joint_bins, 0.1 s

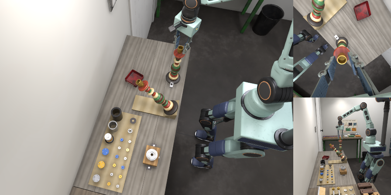R joints 70 22 52 109 -20 59 -73, 419 -197 294, 0 0 -100, 90 -44 0, 38. Torso joints 402. Base. Camera 443 466 1077, 9 -42 -91, -97 -23 1

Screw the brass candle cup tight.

135 132 138 128 121 130 93 71 128 128 128 128
